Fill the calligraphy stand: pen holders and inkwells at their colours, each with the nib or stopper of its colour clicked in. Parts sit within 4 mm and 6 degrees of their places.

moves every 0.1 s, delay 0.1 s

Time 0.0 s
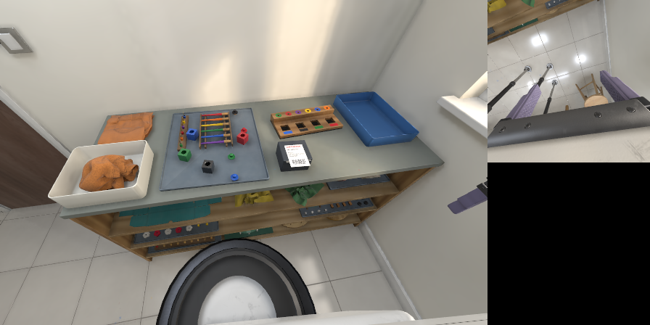C551 R625594296499600500600501508110e585571224

hold
B503499499
B512495497
B524489494
B537482490
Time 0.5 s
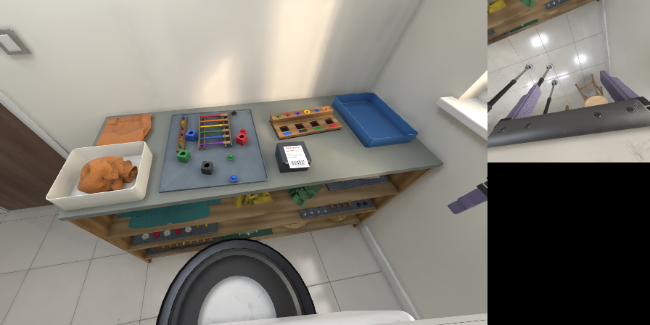C551 R625593296499600500600501508110e585571224

B547478487
B555474485
B560472484
B562470483
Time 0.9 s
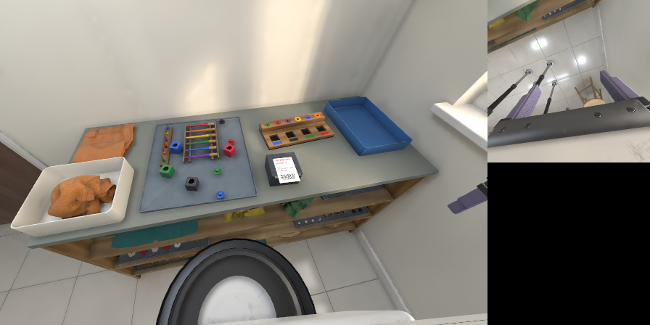C551 R625593296499600500600501508110e585571224

B561471483
B558473484
B553476486
B544479488
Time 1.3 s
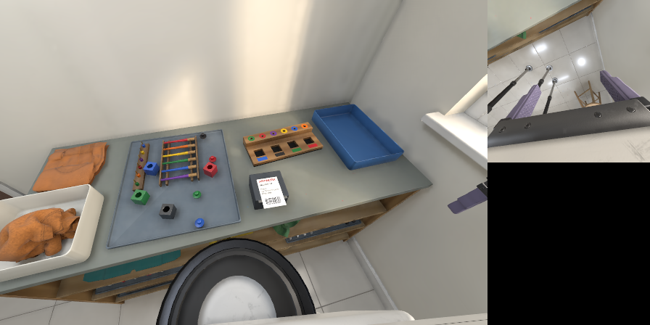C551 R625594296499600500600501508110e584571221

B534484491
B522490494
B510496497
hold
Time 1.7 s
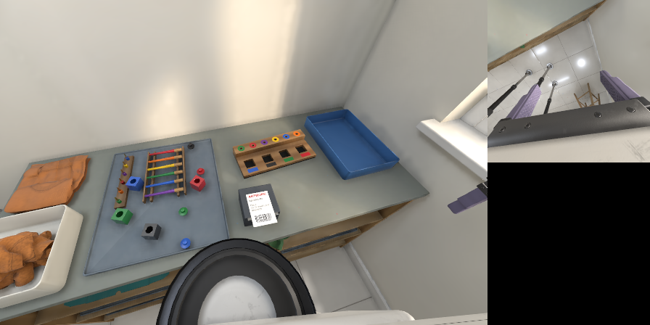C551 R625594295499600500600501508110e585571223

hold
hold
hold
hold
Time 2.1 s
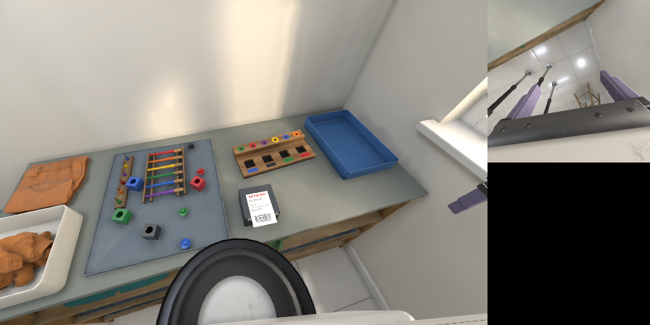C551 R625594296499600500600501508110e585571223

hold
hold
R492502505500498500460e501508502
R482504510500497500460e501508502
R468508518500494500460e501505502
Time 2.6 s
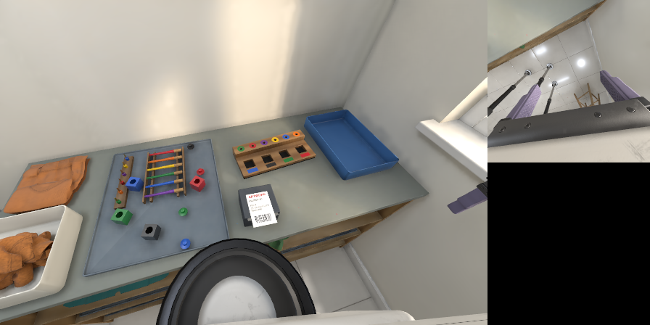C551 R624594296499600500600501509110e585572224

R457510523500492500500e500498500
R447512530500490500500e499485500
R443513532500489500460e497469500
R441513533500489500460e495455504
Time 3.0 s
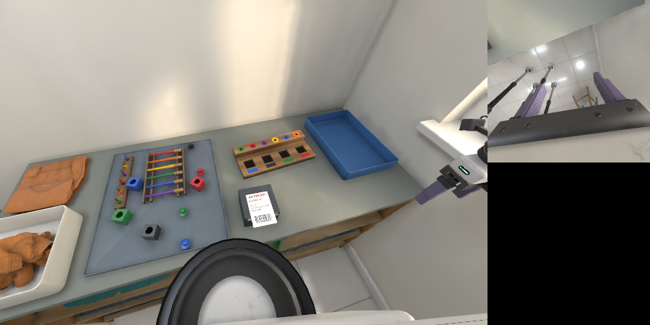C551 R608598305500600500598500519080e585571224

R441514532501489501460e497463512
R440514532501489501460e502482521
R440514532501489501460e506497529
R440514532500489501473e508502534
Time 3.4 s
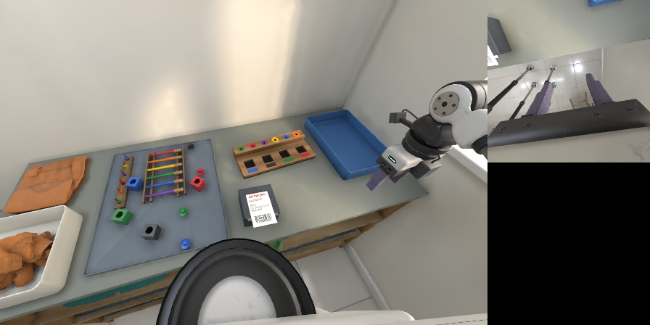C551 R585603318500600500594500533054e585558229

R440514531500489501500e507502540
R439514530500488501500e505500544
R439514529501488500500e503501546
R439514528501489500500e500501551
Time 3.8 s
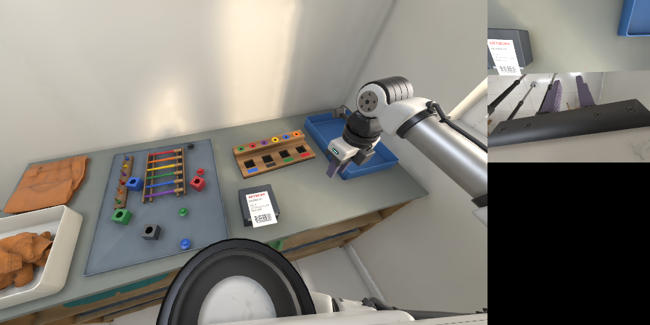C551 R561609330500600499588501547027e587558244

R439514528500489500500e497500555
R438514527500489501500e493499557
R438513526501489501500
R438513525501489501500
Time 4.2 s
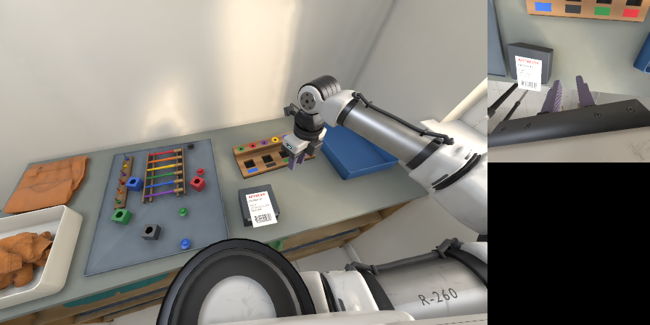C551 R536614341500600499580500561027e586557266

R438513524500489500500e482513562
R437514523500489500500e476512562
R436514522501489500500e471509559
R436514521501489500500e467507556
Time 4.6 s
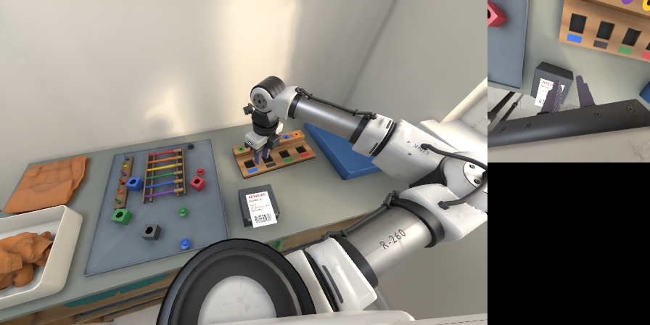C551 R511620350500600499569500572027e578561291

R436513520501489501500e461505554
R436514520500489501500
R436515519500489500500
R437519518501489500500e451510544
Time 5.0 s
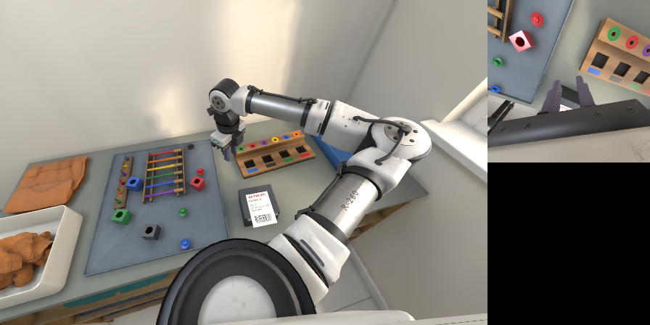C551 R486625358500600500558500582027e563563313

R441525517501490501500e453513537
R451533515501492501500e459517529
R463538511500494500500
R478535507501496500500
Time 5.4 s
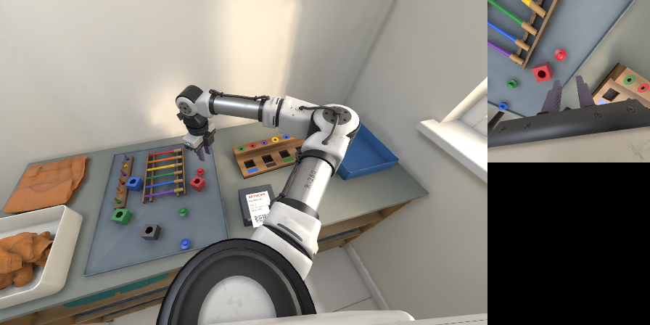C551 R462635365500600500546500589027e544569328

R491527504
R498517502
R500509501
R501505500
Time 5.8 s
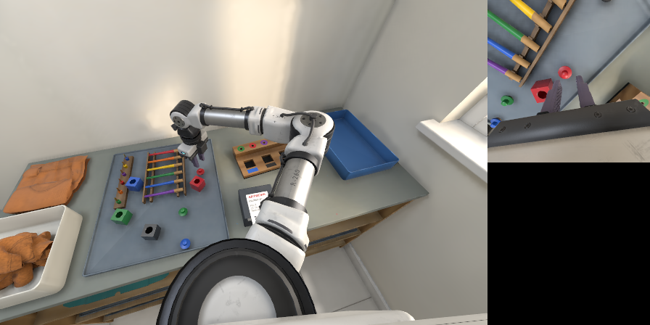C551 R456646367500600500543500590027e538575332

hold
R501501500
hold
hold
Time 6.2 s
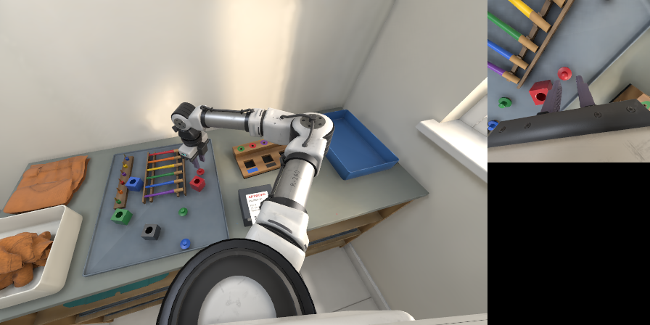C551 R456648367500600500543500590027e538576332

R498507497
R497514494499499500500
R496520494e498508501
R498520497e498506501
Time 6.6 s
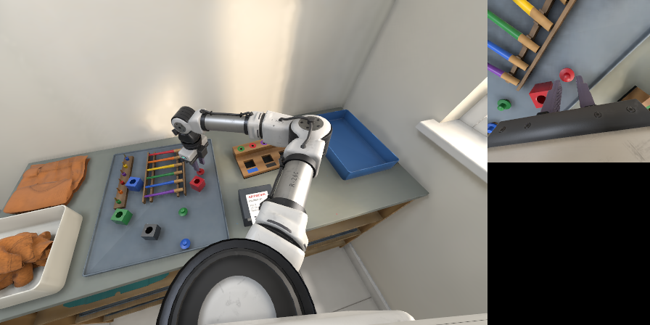C551 R456651365500600500542500591027e538578332

R499516498e500505500
R500510499e499507500
Re500503500
R500502500
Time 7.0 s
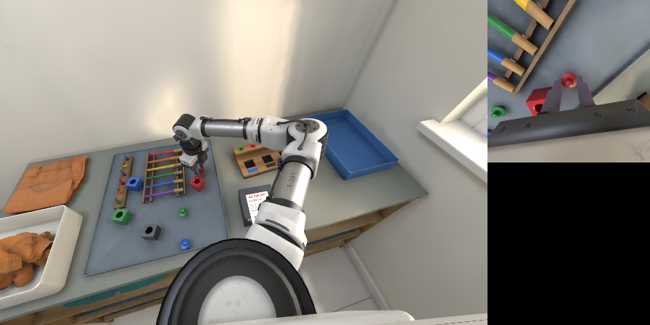C551 R455658365500600499542500591027e537581332

hold
R500498501500500500472
hold
hold
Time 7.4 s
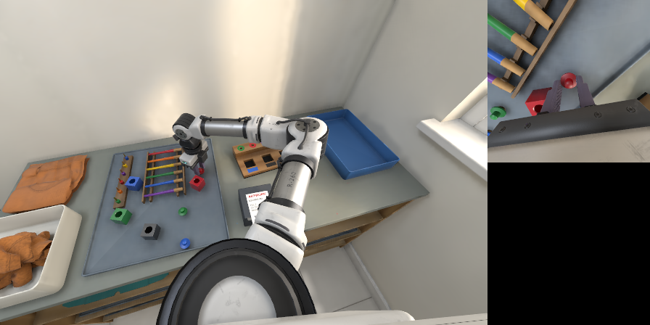C551 R455656365500600500542500591027e537580333

R500501500
hold
hold
hold
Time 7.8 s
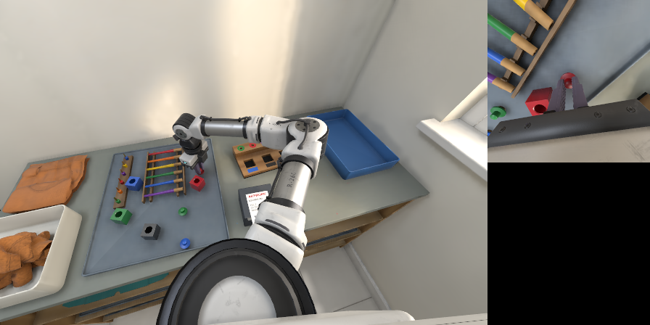C551 R455656365500600500542500591013e537580332

hold
R500492500
R500481498
R500466492500501500500
R500458483500502500500e507476496
R500464470500502500500e511478494
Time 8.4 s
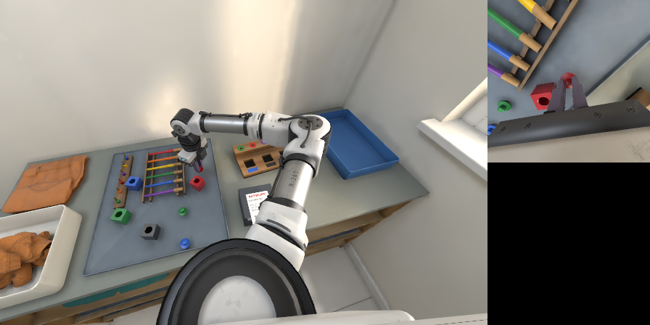C551 R455649364500600500542500591013e538577332

R500478461500503500500e510485494
R500496466e509495495
R500507479
R500510491
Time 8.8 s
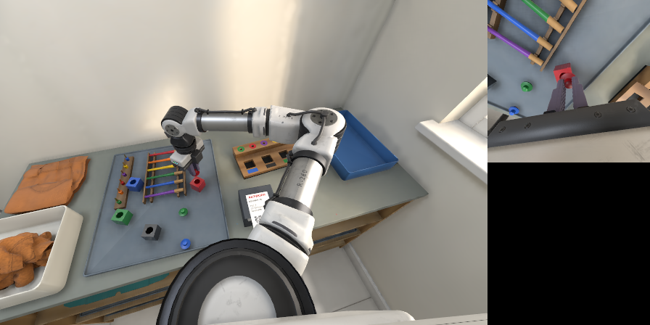C551 R455641350500600500546500589013e543571330

R500507497
R500504499
R500502500
hold
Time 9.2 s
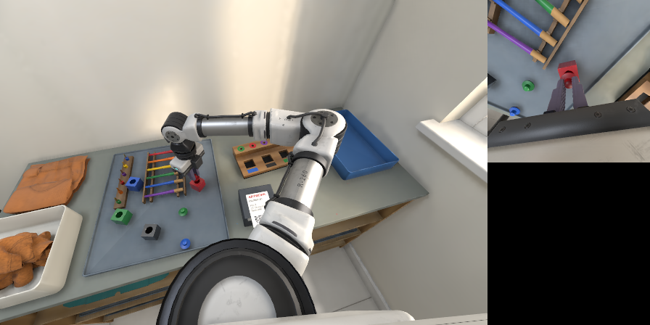C551 R455643349500600500546500589013e543572330

hold
R501503500
R501505500
R501508501
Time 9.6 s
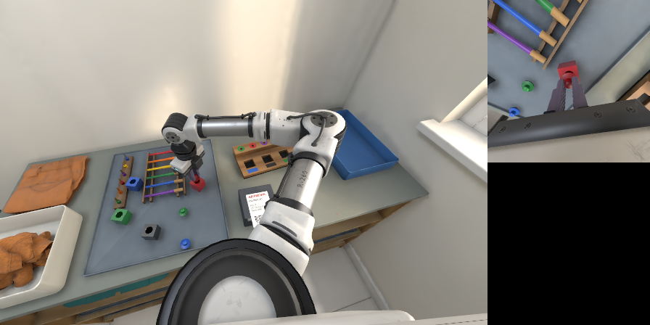C551 R455644349500600500546500589013e543573330

R500508501
R500509500
R500510499
R500511500
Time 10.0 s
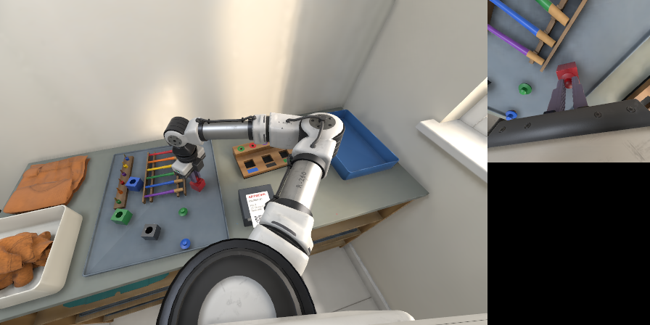C551 R456648349500600500546500589013e543575330

R500511500
R500511500
R500514500
R500515500
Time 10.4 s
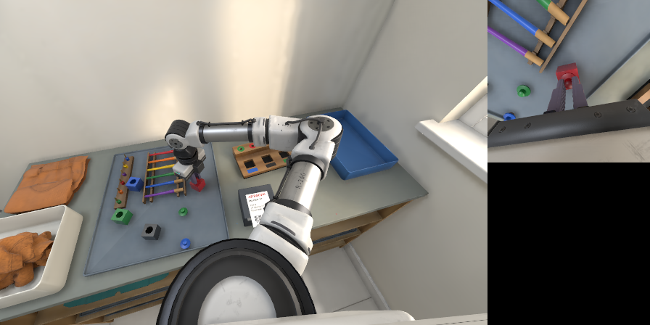C551 R455649349500600500546500589013e542576330

hold
R500508500
R501503500
R500498500e500494500
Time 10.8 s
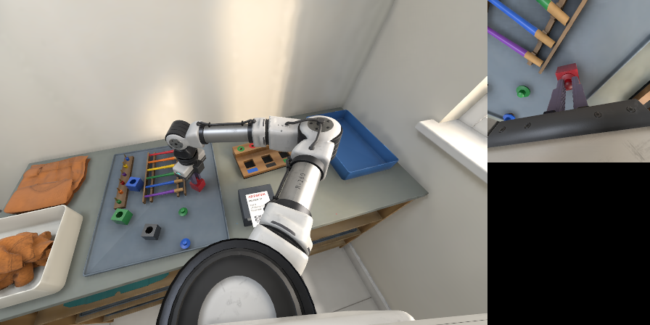C551 R455650349500600500546500589013e542577330

R500494500
R500493500
hold
hold
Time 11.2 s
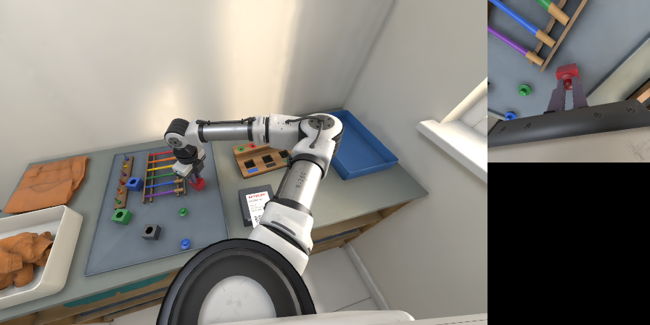C551 R456648349500600500546500589013e542575330

hold
R500502500
R500504500
R500504500
R500502500500501500540
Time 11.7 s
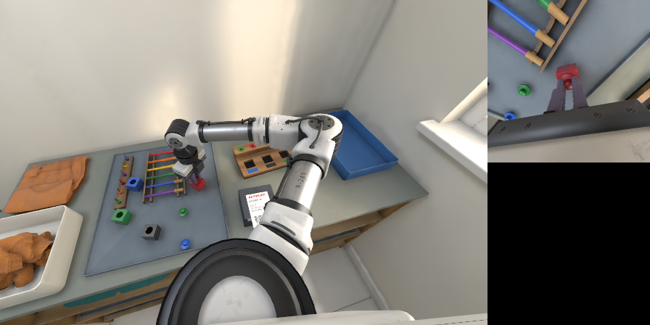C551 R456649349500600500546500589013e543575330

R500501500500501500540
R500500500500500500540
R500500500500500500540
R500500499500500500532
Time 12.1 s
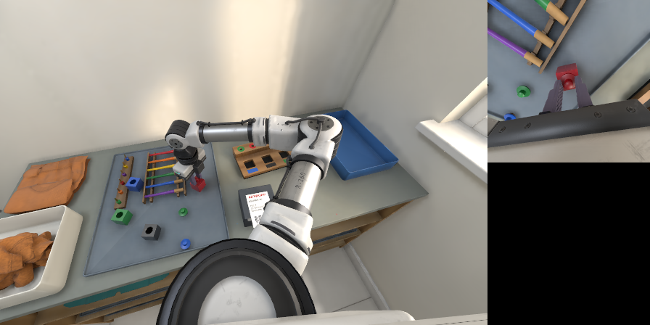C551 R456650349500600500546500589037e542576330

hold
hold
hold
R500502501
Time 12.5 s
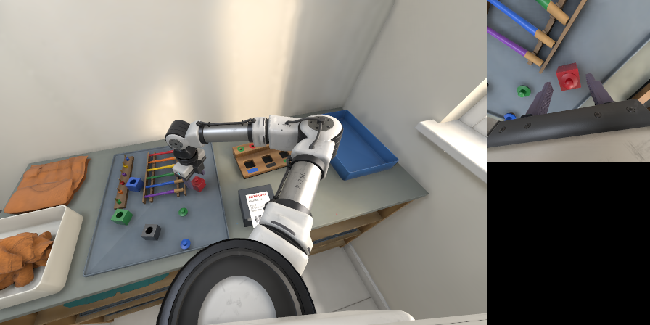C551 R456650349500600500546500589062e543576330

R500508501
R500515500500501500500
R500516499
R500512500
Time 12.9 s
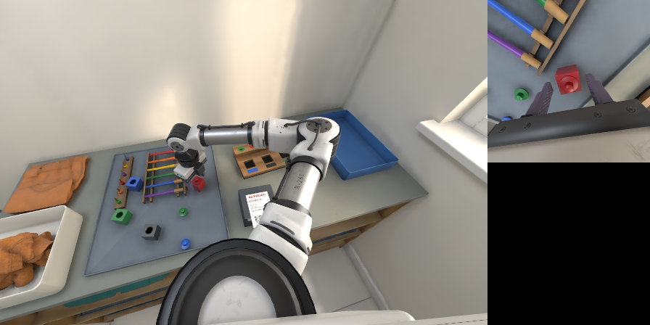C551 R456653349500600500547500588062e542578330

R500506500
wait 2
R500500500500500500460
R500500500500500500460
R500500500500500500460
hold
